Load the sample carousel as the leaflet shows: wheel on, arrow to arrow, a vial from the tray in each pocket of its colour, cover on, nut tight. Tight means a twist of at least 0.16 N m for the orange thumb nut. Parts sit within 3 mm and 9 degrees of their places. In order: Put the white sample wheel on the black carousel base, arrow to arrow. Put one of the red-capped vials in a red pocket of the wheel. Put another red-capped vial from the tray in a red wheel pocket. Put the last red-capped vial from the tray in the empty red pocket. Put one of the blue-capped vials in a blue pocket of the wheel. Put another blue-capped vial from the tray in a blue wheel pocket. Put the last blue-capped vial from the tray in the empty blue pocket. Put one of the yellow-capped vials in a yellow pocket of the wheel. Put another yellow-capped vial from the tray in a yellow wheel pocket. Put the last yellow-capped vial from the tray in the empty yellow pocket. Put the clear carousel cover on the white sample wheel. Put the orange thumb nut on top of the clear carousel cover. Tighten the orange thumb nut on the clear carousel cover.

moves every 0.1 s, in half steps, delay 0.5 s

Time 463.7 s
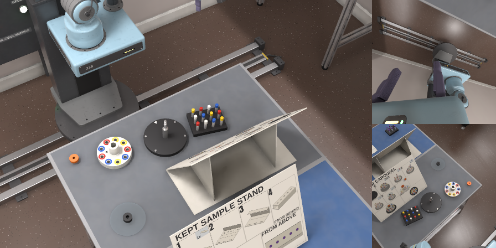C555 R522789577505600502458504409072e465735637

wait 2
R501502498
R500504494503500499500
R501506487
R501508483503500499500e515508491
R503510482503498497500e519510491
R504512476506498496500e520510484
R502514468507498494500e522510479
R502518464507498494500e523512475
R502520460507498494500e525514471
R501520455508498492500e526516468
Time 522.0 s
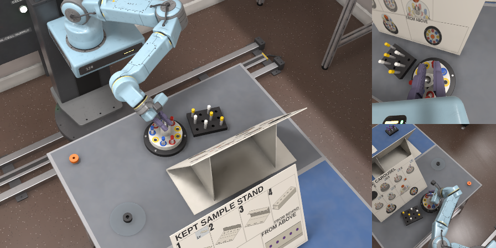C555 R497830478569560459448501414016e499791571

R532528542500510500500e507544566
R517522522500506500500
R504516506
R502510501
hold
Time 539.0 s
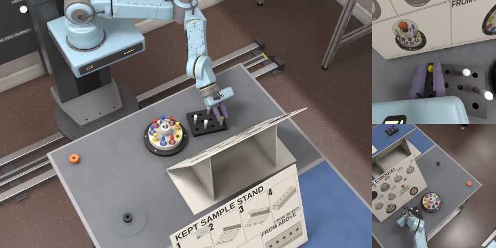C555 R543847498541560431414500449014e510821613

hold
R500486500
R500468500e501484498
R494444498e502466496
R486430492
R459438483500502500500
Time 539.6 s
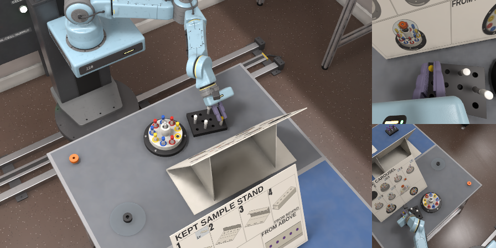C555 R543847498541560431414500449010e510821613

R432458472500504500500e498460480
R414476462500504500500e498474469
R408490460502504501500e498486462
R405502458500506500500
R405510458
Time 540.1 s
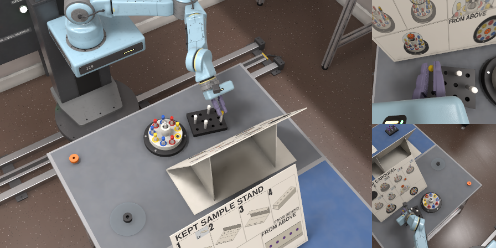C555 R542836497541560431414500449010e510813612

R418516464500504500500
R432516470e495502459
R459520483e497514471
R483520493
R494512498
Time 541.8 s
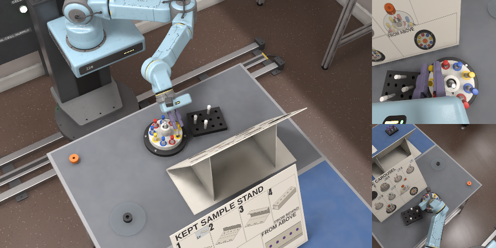C555 R504836480537560429411500454010e508808595

Re503512499
R500502500
hold
hold
R500502500500500500515
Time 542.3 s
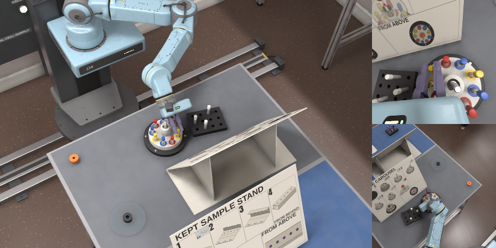C555 R504843481537560429411500454010e509813595

R500502500500500500506
hold
hold
R501492498
R499478497
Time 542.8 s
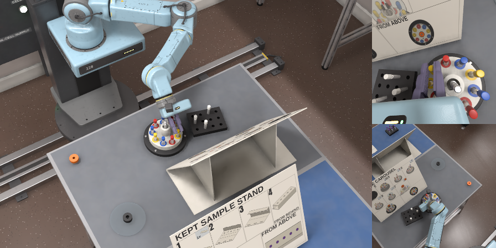C555 R504843481537560429411500454011e509814595

R493460495500502500534
R490438492e496452494
R477440477500502500500e491454475
R455464453500504500500e487468449
R440484432498506499500e481486425
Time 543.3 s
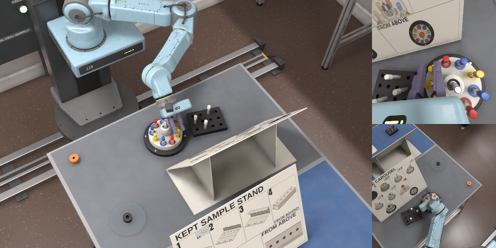C555 R504842480537560429411500454016e509814595

R436498426498506499500e478502417
R435504423498506499500e473504415
R436506419498506499500e468504415
R437506417498506499500e464508416
R440510416498506499500e459512416
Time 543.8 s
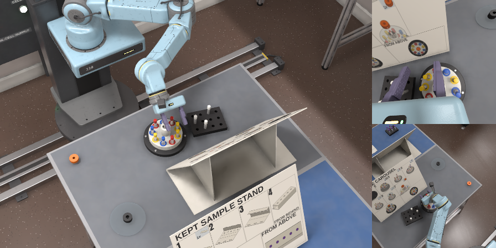C555 R496830473535560428410500457050e507803588

R443516413498508499500e456518419
R447518413498508499500e451522419
R453520411498506499500e449526425
R458524409498506499500e444526427
R464530409498506499500e440528432
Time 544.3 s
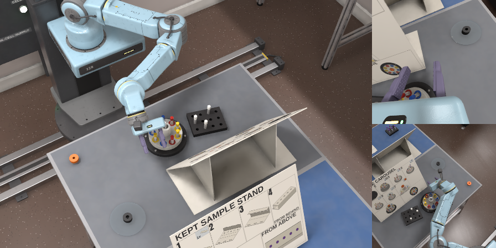C555 R479831450531558425407500462050e498804565

R467530408496506498500e434528434
R468530415496506498500e433526437
R474532428498506499500e437522448
R485530453e454518464
R493524475e475516483
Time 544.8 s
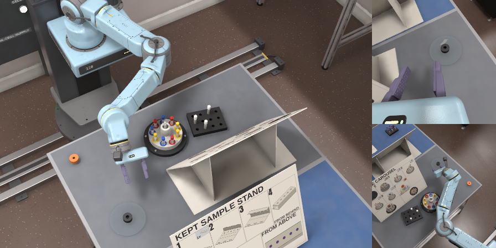C555 R466837426526557422405500468050e484810543

R500518494
R501508498
R501504498
hold
hold
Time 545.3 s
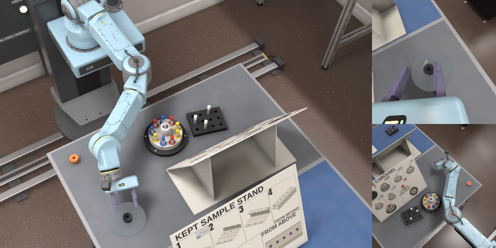C555 R459845407523556421404500473050e467816527

hold
R504510500500500500490
R507520499
R510530498
R509532495
R508532497
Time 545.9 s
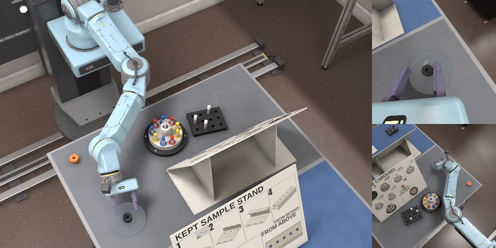C555 R459847406523556420404500473050e466818526

R506528500e500524500
R506520502e502522505
R504512502e501512503
R502506501e501504503
hold
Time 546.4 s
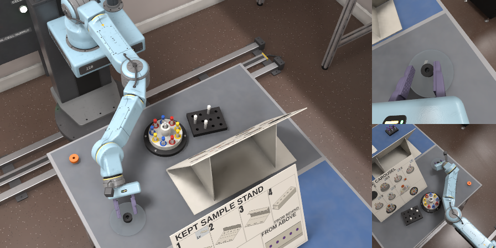C555 R461853406523556420404500473040e465821526

hold
hold
R501500498500500500460
hold
hold
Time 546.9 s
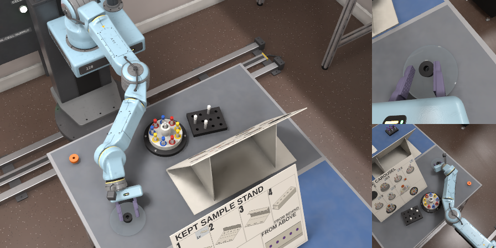C555 R462858406523556420404500473040e466825526

hold
hold
hold
hold
hold
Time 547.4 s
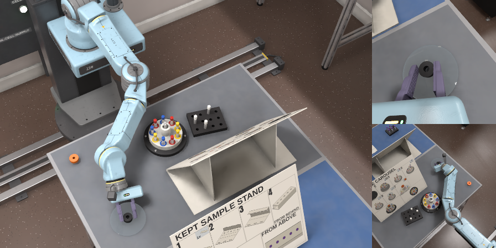C555 R462858406523556420404500473027e465825526

R499486502
R500468504
R503452523500498500500
R508446549500494500500
R515448573500492500500e565474553
R518454588500490500500
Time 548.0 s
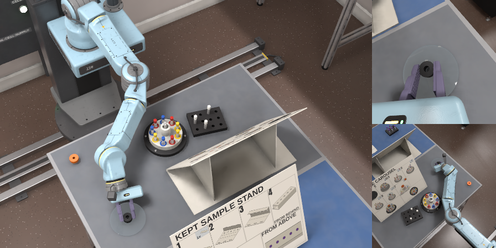C555 R462858406523556420404500473027e465825526

R519460595499488502500
R522460598500488500500
R527462596502490501500e553470565
R528464594502490501500e551472571
R532466596502488501500e547468574
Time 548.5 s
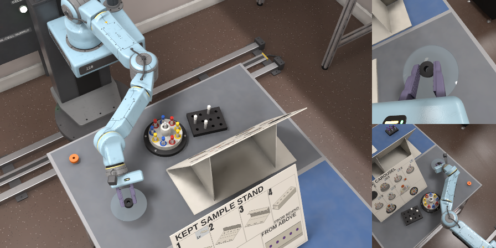C555 R463846416526556421405500469027e475817534

R537466598500488500500e541464573
R544472596500488500500e539468579
R548476592502488501500e535470582
R553480591502488501500e534478586
R554484588500488500500e529482586
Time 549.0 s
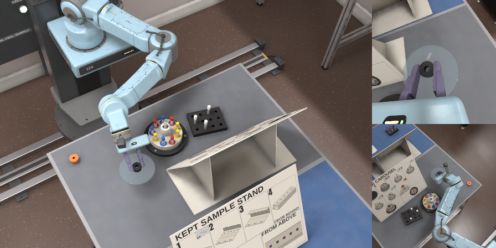C555 R470835442534556424409500459027e491809552

R552488578500490500500e523488579
R545492564500492500500
R530500543
R513508521500498500500
R506508507
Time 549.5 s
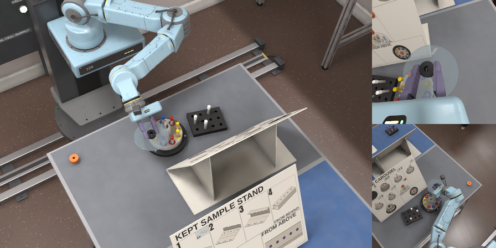C555 R482827468542556429414500449027e502801574

hold
R499502502
R500502500
hold
hold
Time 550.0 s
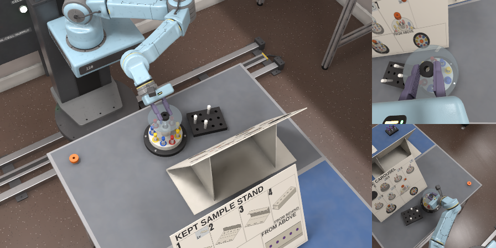C555 R491826483547556431417500444027e506800590

hold
R500506500
R499514497
R499518497
R500520500
R500524500
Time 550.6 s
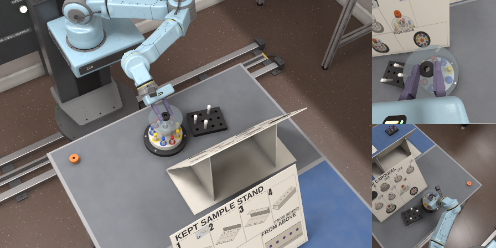C555 R492827483547556431418500443027e506800590

R500526500e502526496
R500528500e502526496
R500528500e502526496
R500520500
R500516500
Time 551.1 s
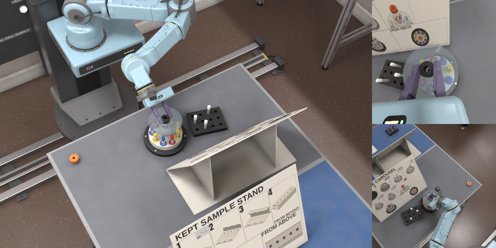C555 R492831483547556431418500443027e507803589

R500506500
hold
hold
R500500500500500500515
hold
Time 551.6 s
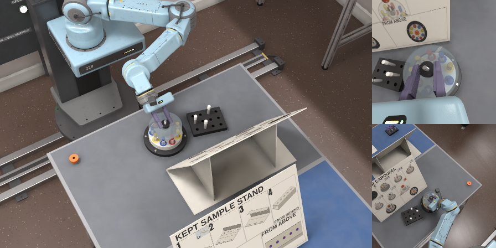C555 R492838483547556431417500444027e507809589

hold
hold
R500498500
R498488499
R494476498502498501508
R486468496506490502500
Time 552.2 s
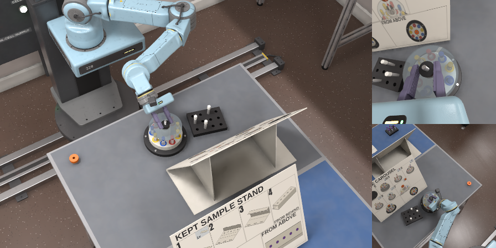C555 R492838483547556431418500443033e507810589

R474470496508478506500
R456484492512462512500
R441498491515448517500
R430506490518438520500
R426508491516434524500e407412390
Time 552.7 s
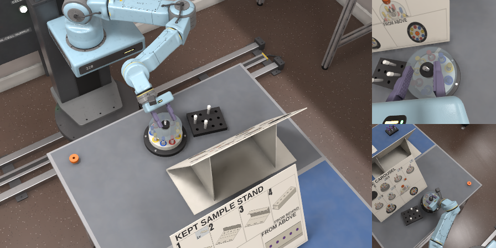C555 R491836483547556432418500443048e507807588

R425508488513432527500e404430402
R427510489510432528500e408446414
R425510488507432529500e416460426
R424514486503432529500e425478436
R429516483498434530500
